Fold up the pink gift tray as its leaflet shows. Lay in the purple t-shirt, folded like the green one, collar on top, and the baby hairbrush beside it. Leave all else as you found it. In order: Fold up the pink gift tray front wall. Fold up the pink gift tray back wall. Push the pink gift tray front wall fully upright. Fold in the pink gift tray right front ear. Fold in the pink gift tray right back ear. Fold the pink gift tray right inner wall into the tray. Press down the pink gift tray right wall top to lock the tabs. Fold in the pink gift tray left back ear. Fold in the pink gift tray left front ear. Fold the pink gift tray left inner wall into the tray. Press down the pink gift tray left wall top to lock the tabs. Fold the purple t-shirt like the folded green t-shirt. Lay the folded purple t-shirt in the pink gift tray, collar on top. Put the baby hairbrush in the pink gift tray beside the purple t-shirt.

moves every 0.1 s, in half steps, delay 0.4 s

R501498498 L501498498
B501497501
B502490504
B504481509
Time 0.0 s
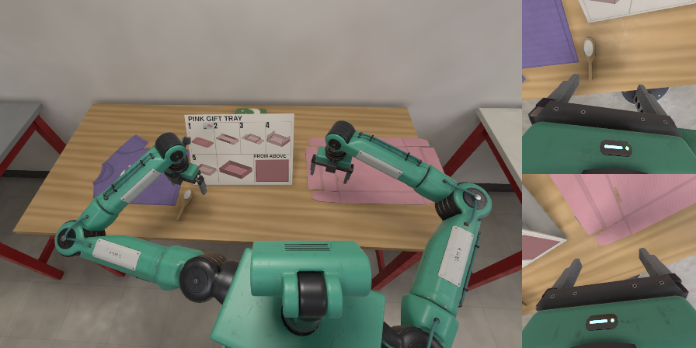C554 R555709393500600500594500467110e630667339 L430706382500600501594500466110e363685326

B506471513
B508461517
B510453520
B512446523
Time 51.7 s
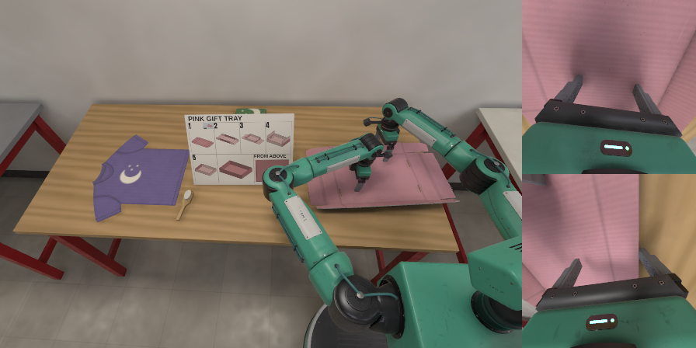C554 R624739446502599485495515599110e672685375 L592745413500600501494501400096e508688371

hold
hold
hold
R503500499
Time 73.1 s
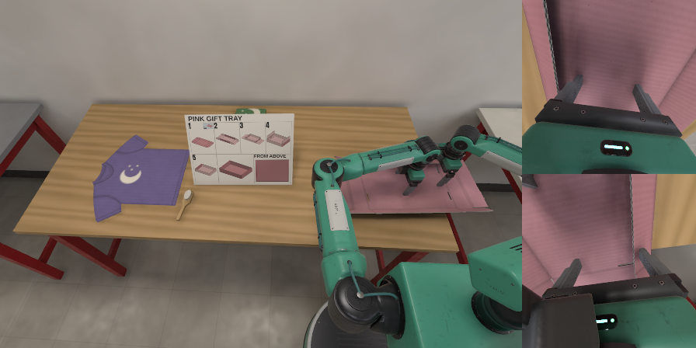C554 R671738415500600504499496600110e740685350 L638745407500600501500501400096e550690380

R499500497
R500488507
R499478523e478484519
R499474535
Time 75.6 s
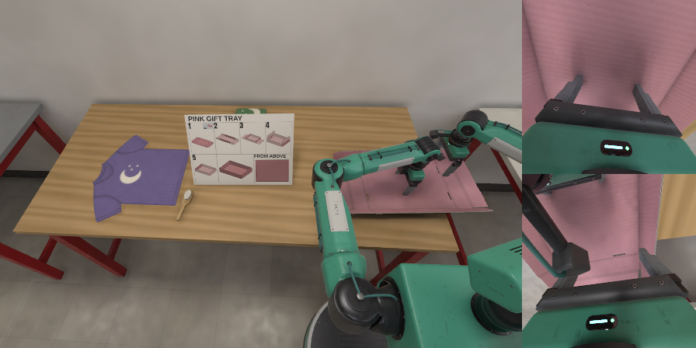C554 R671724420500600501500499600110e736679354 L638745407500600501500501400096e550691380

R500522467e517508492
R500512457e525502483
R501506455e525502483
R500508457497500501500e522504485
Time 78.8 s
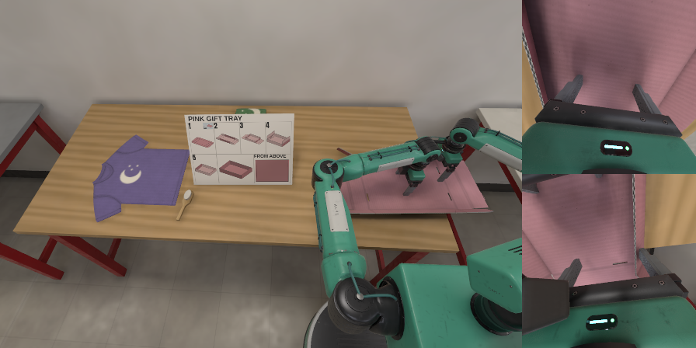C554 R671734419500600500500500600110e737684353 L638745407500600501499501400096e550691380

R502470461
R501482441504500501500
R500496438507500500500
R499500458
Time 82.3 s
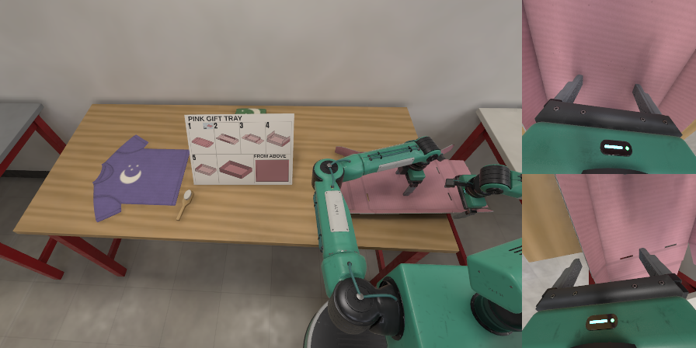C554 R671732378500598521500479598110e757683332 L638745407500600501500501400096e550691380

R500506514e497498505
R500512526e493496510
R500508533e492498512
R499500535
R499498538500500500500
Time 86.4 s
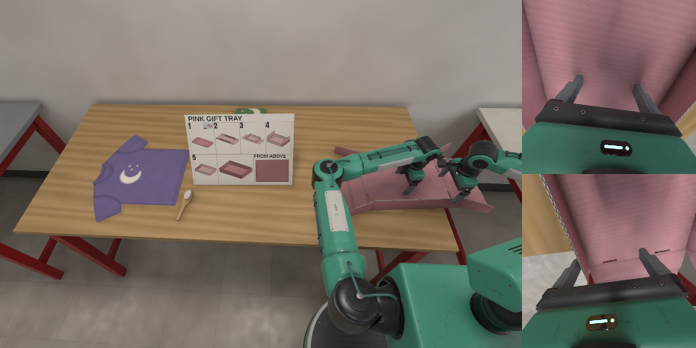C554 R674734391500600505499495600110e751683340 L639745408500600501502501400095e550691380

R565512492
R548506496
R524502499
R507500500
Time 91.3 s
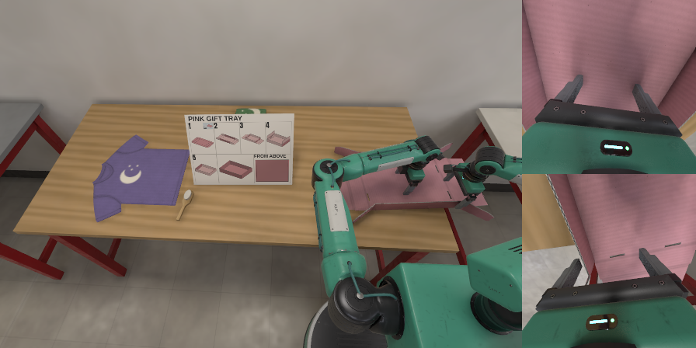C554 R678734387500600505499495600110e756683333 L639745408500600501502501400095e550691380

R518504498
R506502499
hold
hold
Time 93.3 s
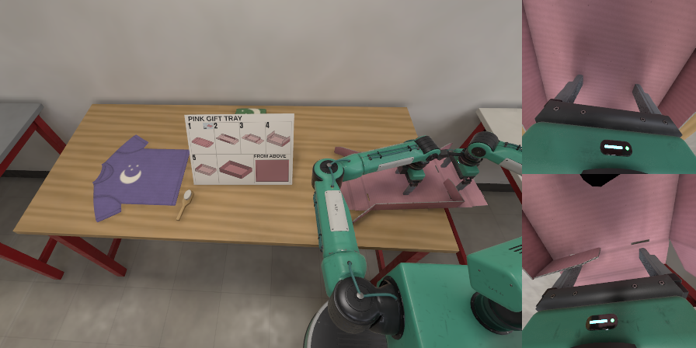C554 R682739409500600505499495600110e750685341 L639745408500600501502501400095e550691380

R478500483
R484500485 L499528494
hold
hold
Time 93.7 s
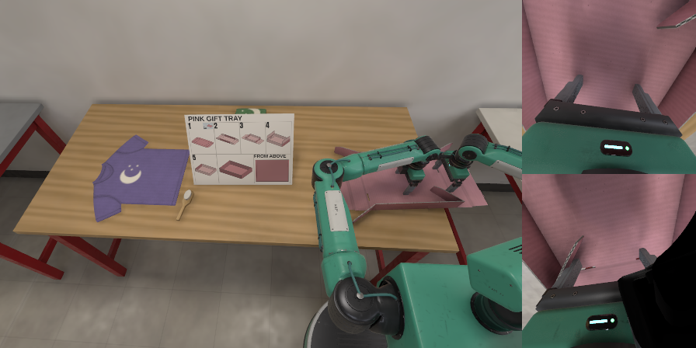C554 R673739406500600505499495600110e747685345 L639745408500600501502501400095e550691380

R498498499
hold
hold
hold
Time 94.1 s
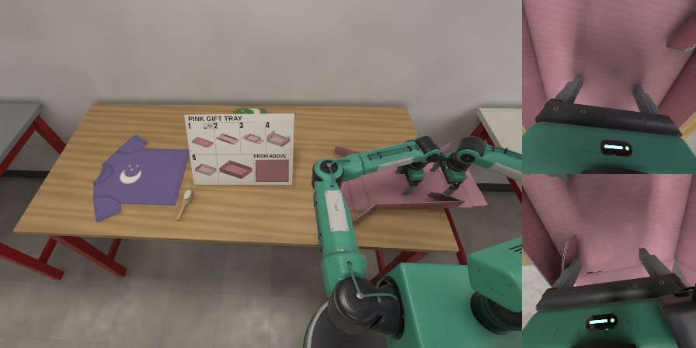C554 R671739403500600505499495600110e746685345 L639745408500600501502501400095e550691380

R516500513
R533500526
R549500527
R558500521
R562500507
R561498495
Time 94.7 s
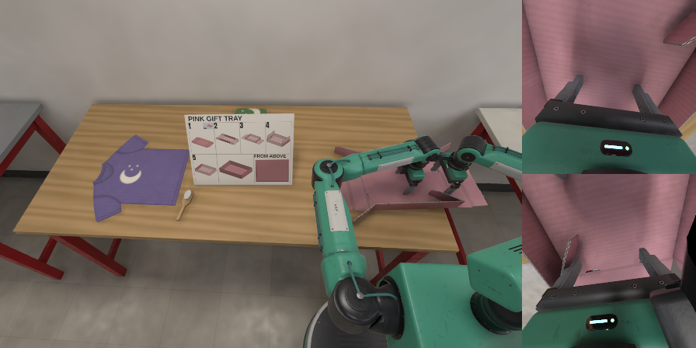C554 R673739405500600505499495600110e746685345 L639745408500600501502501400095e550691380

R553492485e530492465
R541484481e523486469
R527462492
R514444504
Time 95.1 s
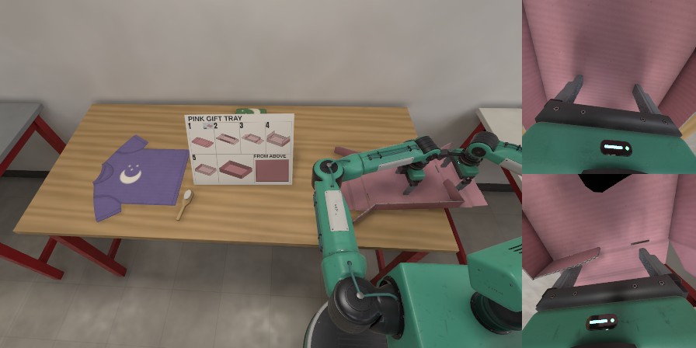C554 R685739408499600505499495600110e750686341 L639745408500600501502501400095e550691380

R504444512 L499530494
R499448516
R498468511
hold
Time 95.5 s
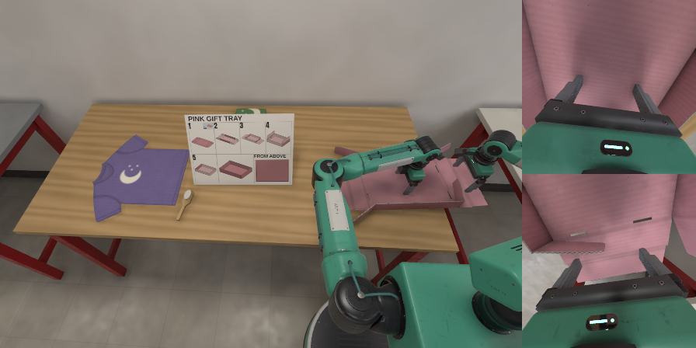C554 R693733406499600505499495600110e756683334 L639745408500600501502501400095e550690380

hold
R500500500
R499500502500500500460
R498500513498500499460
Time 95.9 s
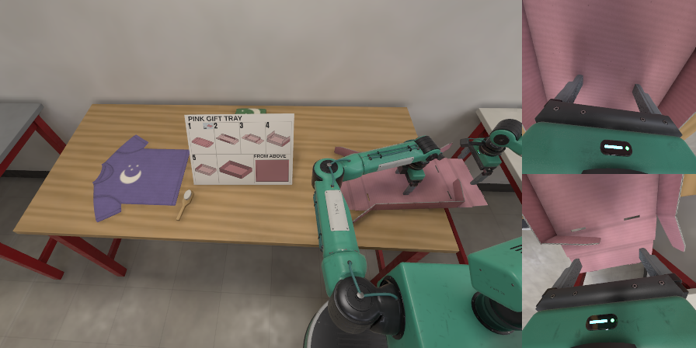C554 R693724408500600505499495600110e754680336 L639745408500600501502501400095e550691380

R497500529497500501461
R497500548496500499500
R498500561494500498500
R496500567493500500500e454494549
R496500567493500500500e448490550
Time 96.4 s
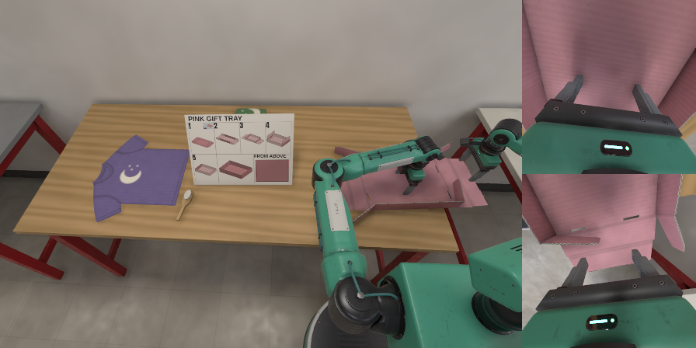C554 R693724409500600505499495600074e754680337 L639745408500600501502501400095e550691380

R496500567494500498500
R495502566494500498500
R493510565496500499500 L499528494
R494522560
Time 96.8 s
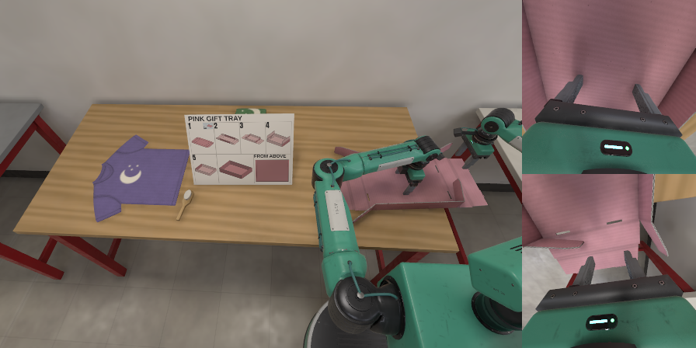C554 R693724421500600500499500600056e746679345 L639745408500600501502501400095e550691380

R496540543
R497554522
R500552507500500500500
R500542500e493514503
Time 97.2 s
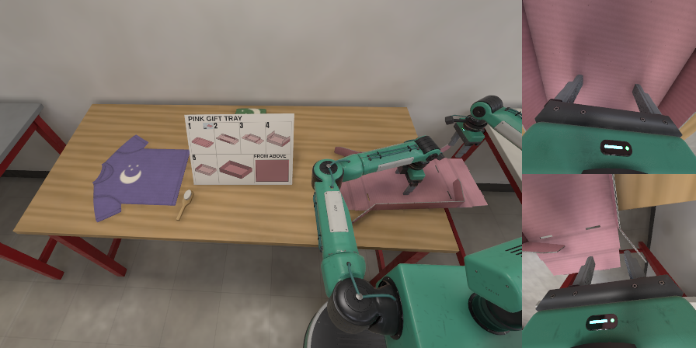C554 R692725436500600495499505600056e734679355 L639745408500600501502501400095e550692380

R499538497
hold
L499530494
hold
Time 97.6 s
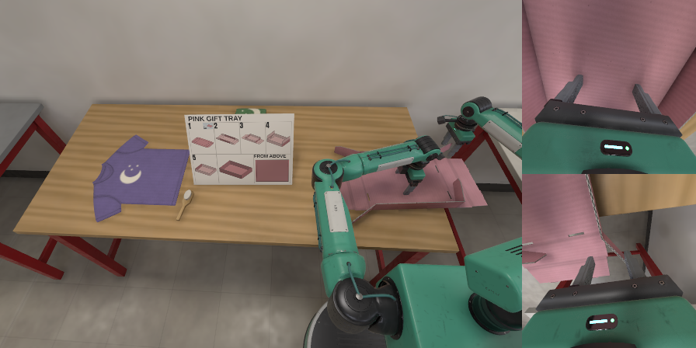C554 R691733442500600495499505600056e729683359 L639745408500600501502501400095e550692380

hold
hold
R513504480
R525508462
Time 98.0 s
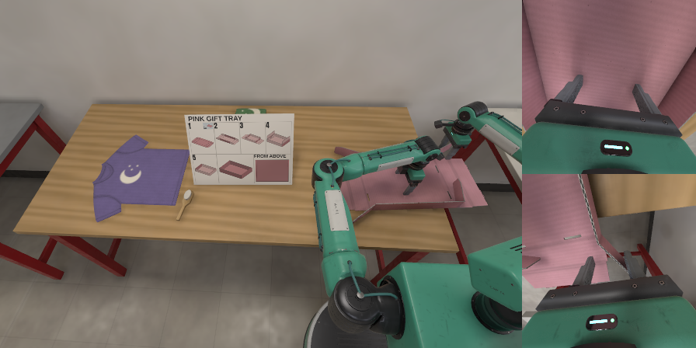C554 R691738442500600494499506600056e729684359 L639745408500600501502501400095e550691380

R530506448
R520502441
R504500440
R491500441
R476500446e524496478
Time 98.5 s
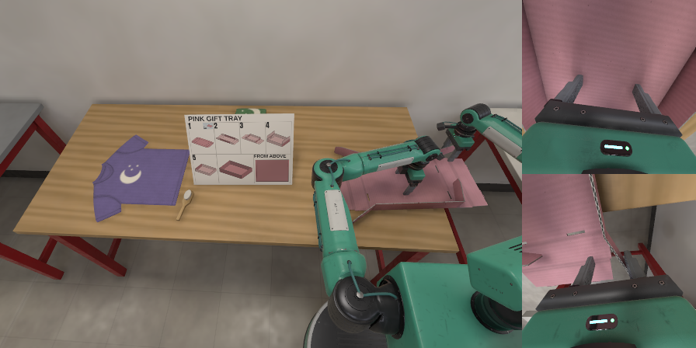C554 R694739438500600495499505600056e733684356 L639745408500600501502501400095e550691380

R465500451
R452498461
R445498471
R444500483
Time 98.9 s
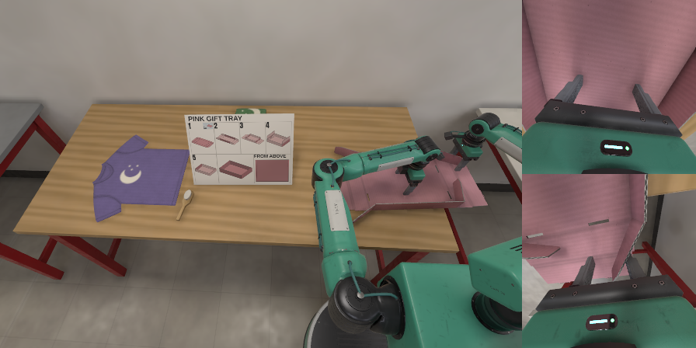C554 R695739426500600495499505600056e743685348 L639745408500600501502501400095e550691380

R448500495
R452500504
R456500512
R465500517
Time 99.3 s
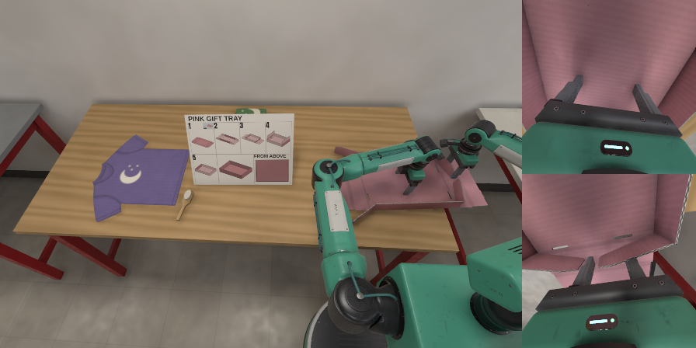C554 R687739417500600495499505600056e745685347 L639745408500600501502501400095e550691380

R471500519
R477500516
R484500513
hold
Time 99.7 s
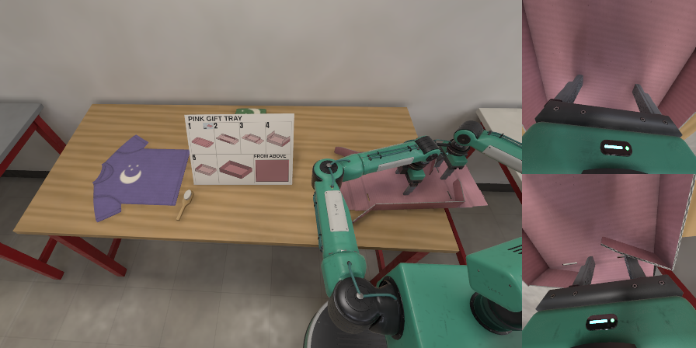C554 R676739417500600494499506600056e739686351 L639745408500600501502501400095e550691380

R498498503
hold
hold
hold
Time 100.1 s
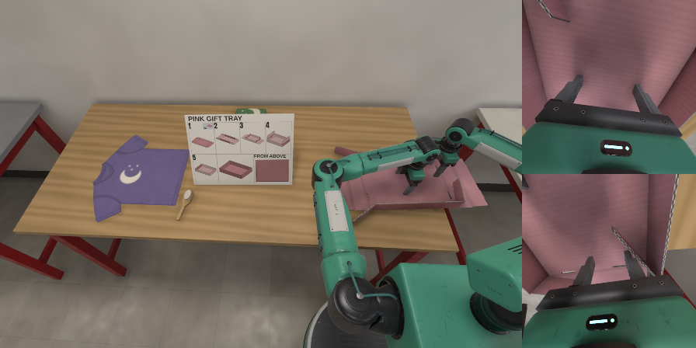C554 R672739421500600494499506600056e735686355 L639745408500600501502501400095e550691380

R516500487
R532500473e529496478
R548500474e536496471
R553500482e533498472
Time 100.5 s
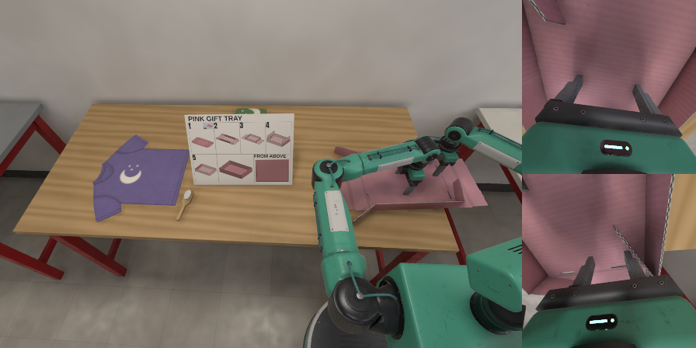C554 R671739421500600494499506600056e734686355 L639745408500600501502501400095e550691380

R557502494e530502472
R556500506e519500482
R551496517e511498491
R547492519500502500500
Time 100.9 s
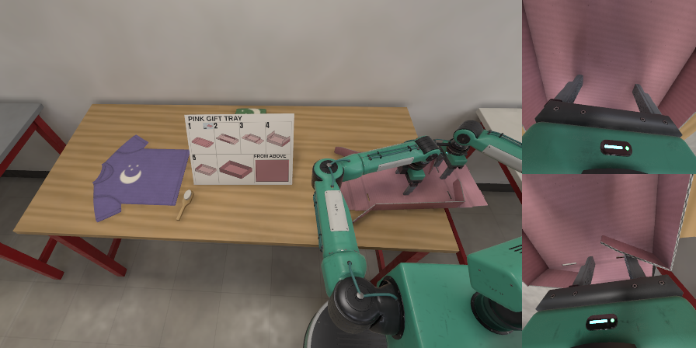C554 R679739417500600495499505600056e740685351 L639745408500600501502501400095e550691380

R554492502502512504500
R557490482504520508500 L499528494
R539496480503516507500
hold
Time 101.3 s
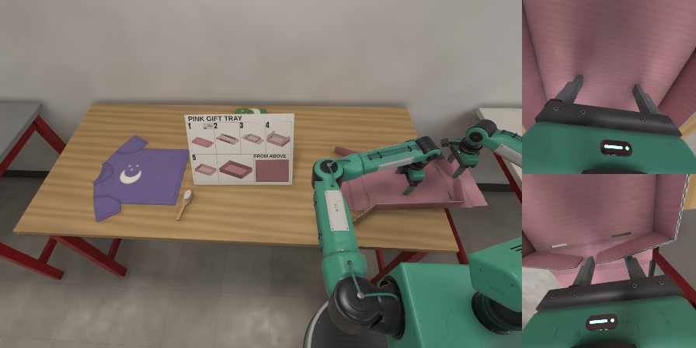C554 R690739419500600495499505600056e745684346 L639745408500600501502501400095e550691380

R497500501
hold
R503500499
R509500501499506502500
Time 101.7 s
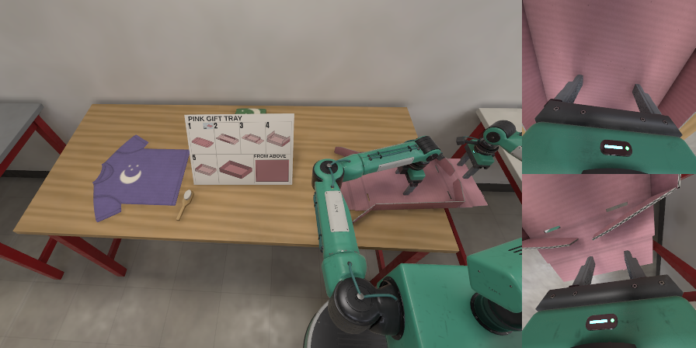C554 R700737417495600497509504600056e752685339 L639745408500600501502501400095e550691380

R518500502497514505500
R527498503497520508500
R534498503496526509500
R537500503495530511500
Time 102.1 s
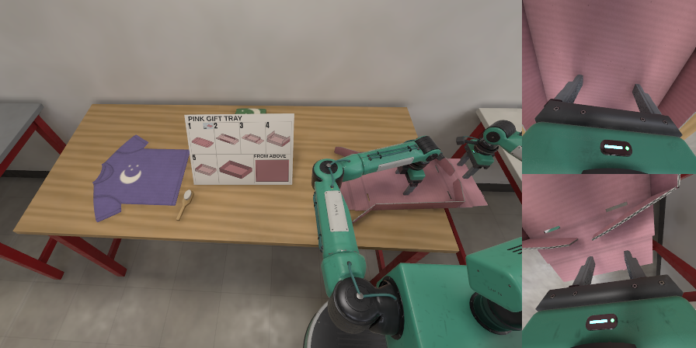C554 R700737417495600496510504599056e752685339 L639745408500600501502501400095e550691380

R537500503495530511500e510498488
R535500501495528511500
R533500500496528509500
R529500500496530509500
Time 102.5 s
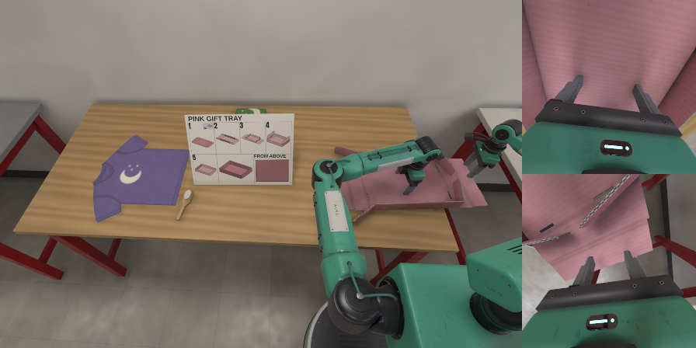C554 R706737417488599495525508596056e754686337 L639745408500600501502501400095e550691380

R526500500495530511500
R526500500495528511500
R524502499496528509500
R519500500496528509500
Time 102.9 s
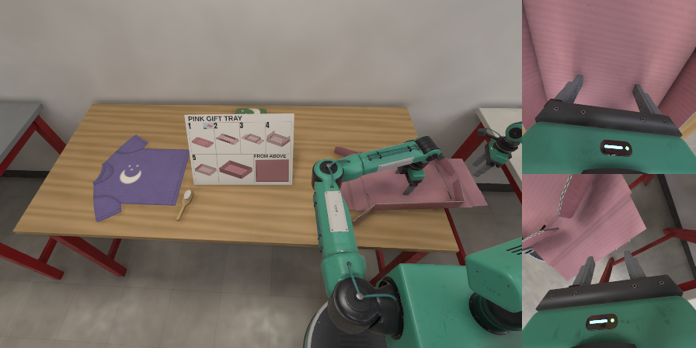C554 R714738418479598495545514588056e756686333 L639745408500600501502501400095e550692380

R517500499495530511500
R513502499492528512500
R512504496490526512500
R510506492487524516500
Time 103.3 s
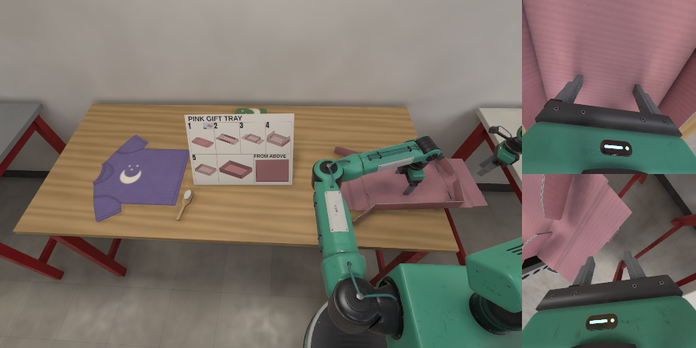C554 R719738418471596497561521576056e759688330 L639745408500600501502501400095e550692380

R509508489487524516500
R508510488487524516500e503504495
R507514486486522514500
R507516486486524514500
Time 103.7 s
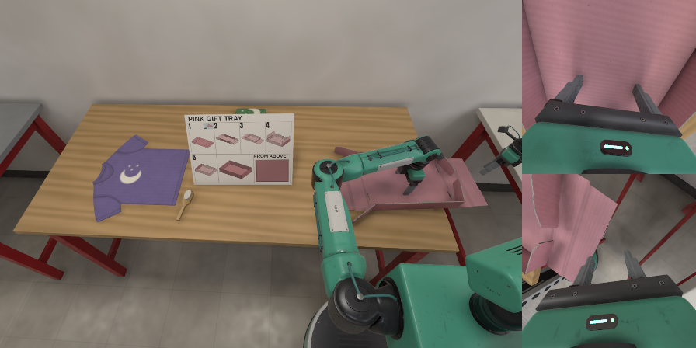C554 R722738418461592498573532561056e760689327 L639745408500600501502501400095e550692380

R505520484486524514500
R505520484487524516500 L499530494
R504522483487522516500
R501524484487522516500
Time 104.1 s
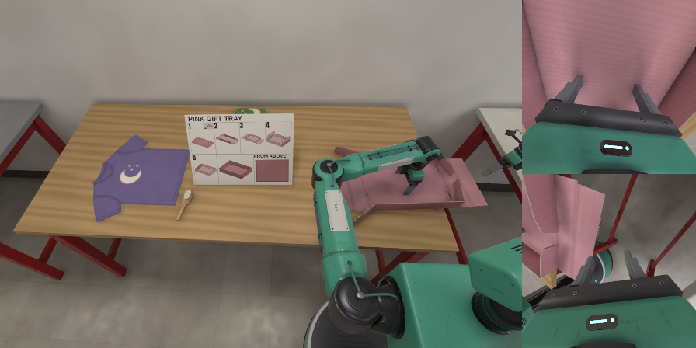C554 R724741415451587496577546544056e762690324 L639745408500600501502501400095e550691380

R497526486486524514500
R493530488485524516500
R487532491485520516500
R481532492487516513500
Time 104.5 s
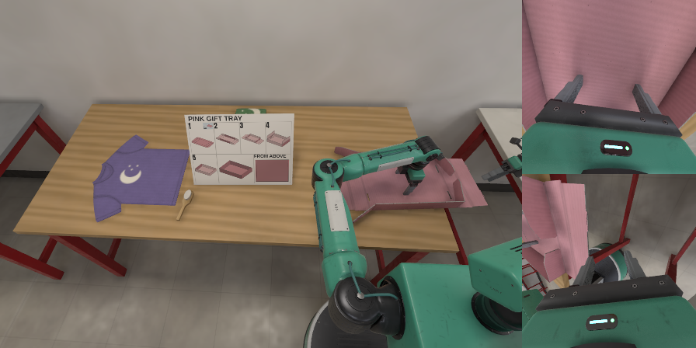C554 R726746412440580497577558525056e763693320 L639745408500600501502501400095e550691380

R480528494490512508500
R486516496494506506500
hold
hold
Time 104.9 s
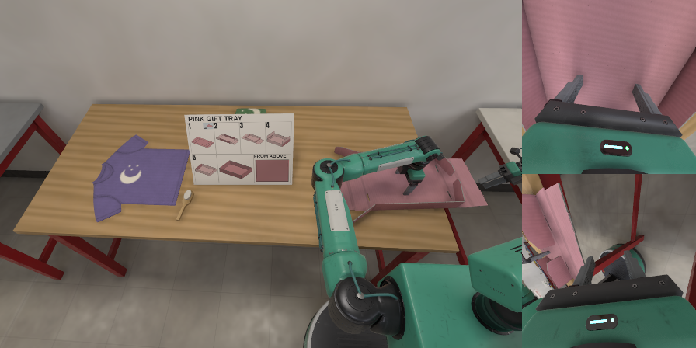C554 R724752409431573499573569506056e764697318 L639745408500600501502501400095e550691380

hold
R480496501
R464492500
R467478500e501488503
R483462501
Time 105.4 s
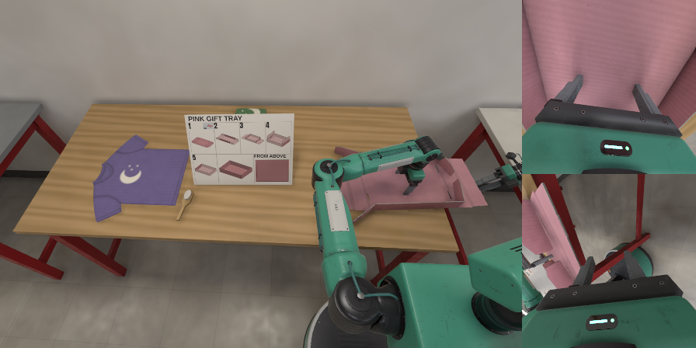C554 R722755409429570499570571500056e764699317 L639745408500600501502501400095e550691380

R490450501501500498500
R486446500501500496500
R483444501501500491500
R478444500500500486500
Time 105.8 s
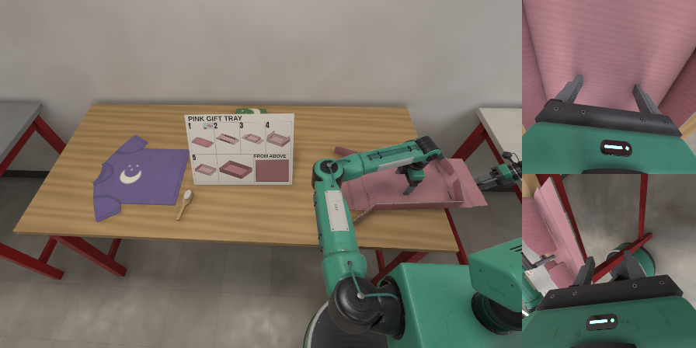C554 R717753409429570499570571500056e764698317 L639745408500600501502501400095e550691380

R473442501499500483500
R466442501500500478500
R461446501500500474500
R458448501499500473500e489464528
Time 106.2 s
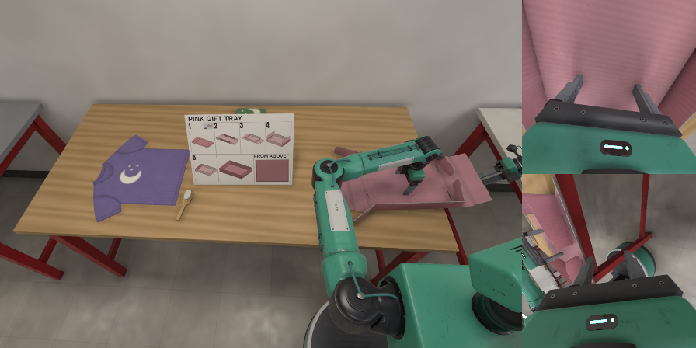C554 R715743409431573500573569501056e765694317 L639745408500600501502501400095e550691380

R451456501499500473500
R447464501500500471500
R446472503502500472500
R447480501499500476500
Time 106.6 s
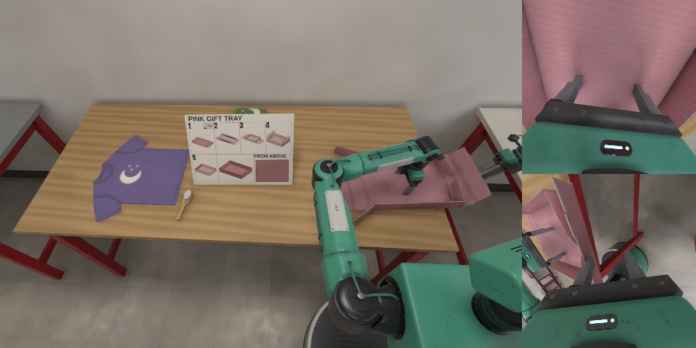C554 R709731408444583500583556501056e765689319 L639745408500600501502501400095e550691380

R450488500499502480500
R454494501501502484500
R464500500502500489500
R473502501500500493500
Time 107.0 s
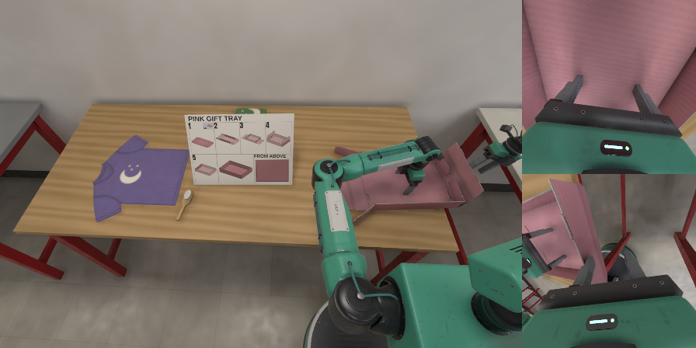C554 R699723408461592500592539501056e761682326 L639745408500600501502501400095e550691380

R484504499
hold
hold
hold
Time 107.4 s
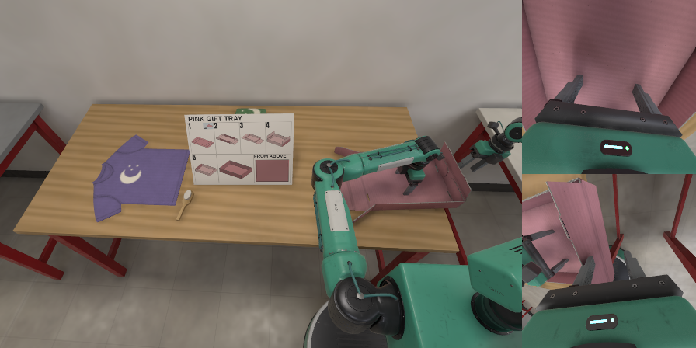C554 R690721408473596500596527501056e757680332 L639745408500600501502501400095e550691380

R487498501500498500496
R478496500
R471502500
R469508499e487496516
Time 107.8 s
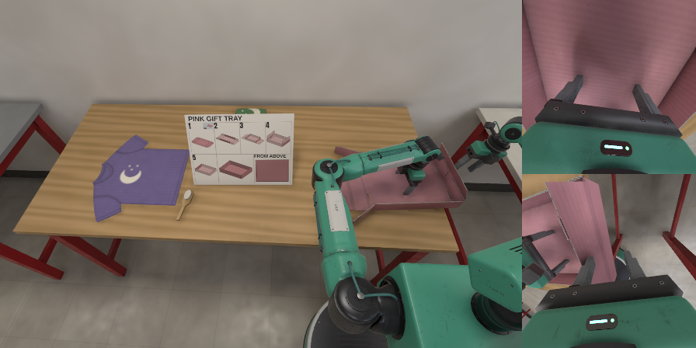C554 R688722408474597500597526500056e756680333 L639745408500600501502501400095e550691380

R469516499500500500500
R471518500499500497500
R474520500499500494500 L501528496
R478522500500500493500
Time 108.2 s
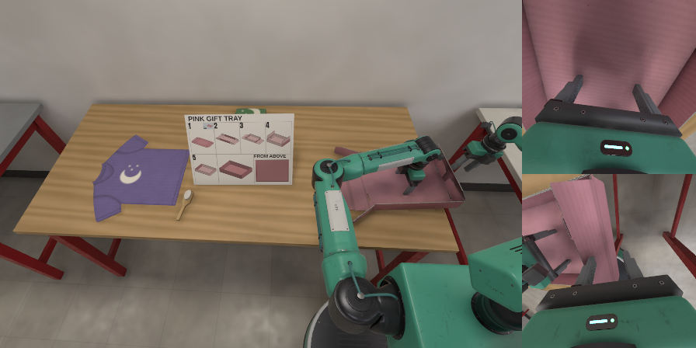C554 R684722408475597500597525501051e755680335 L639745408500600501502501400095e550691380

R483524501500500493500
R487526498500500493500
R491526499499500490500
R496524499500500486500
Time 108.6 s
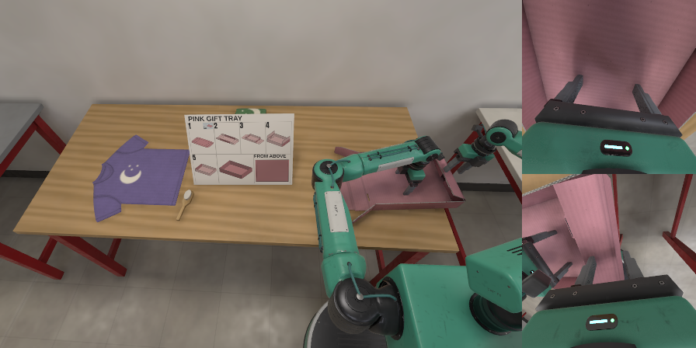C554 R680726408478598500598522501051e753679338 L639745408500600501502501400095e550692380

R498524499500500486500
R500524500500500486500
R500520500
hold
